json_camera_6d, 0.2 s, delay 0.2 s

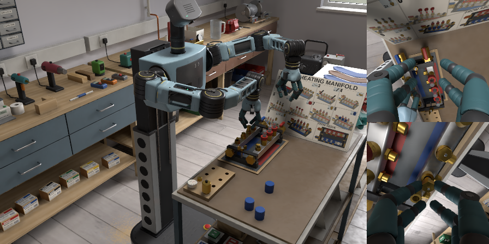R 302 8 1668, -1 85 53, -99 -7 10, 15, tips 19 -15 131, 19 16 131, -19 11 130, -19 -11 130. L 477 -119 1644, 2 89 46, 62 35 -70, 37, tips 19 27 131, 19 -27 131, -19 -26 131, -19 27 131. Base. Camera 889, -2 -89 -46
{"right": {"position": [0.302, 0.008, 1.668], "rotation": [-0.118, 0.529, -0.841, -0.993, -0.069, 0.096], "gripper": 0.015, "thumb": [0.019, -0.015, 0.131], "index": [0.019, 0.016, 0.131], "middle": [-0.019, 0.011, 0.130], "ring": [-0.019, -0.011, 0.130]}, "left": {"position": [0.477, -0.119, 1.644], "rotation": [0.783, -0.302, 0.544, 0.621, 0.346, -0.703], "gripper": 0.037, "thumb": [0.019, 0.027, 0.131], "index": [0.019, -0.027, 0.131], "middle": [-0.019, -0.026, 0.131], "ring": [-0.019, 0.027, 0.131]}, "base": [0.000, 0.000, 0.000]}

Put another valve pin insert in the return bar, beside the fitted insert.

{"right": {"position": [0.302, 0.014, 1.669], "rotation": [-0.122, 0.520, -0.846, -0.992, -0.077, 0.096], "gripper": 0.000, "thumb": [0.019, -0.009, 0.130], "index": [0.019, 0.007, 0.128], "middle": [-0.019, 0.007, 0.128], "ring": [-0.019, -0.007, 0.128]}, "left": {"position": [0.476, -0.119, 1.644], "rotation": [0.783, -0.301, 0.544, 0.621, 0.347, -0.703], "gripper": 0.037, "thumb": [0.019, 0.027, 0.131], "index": [0.019, -0.027, 0.131], "middle": [-0.019, -0.026, 0.131], "ring": [-0.019, 0.026, 0.131]}, "base": [0.000, 0.000, 0.000]}
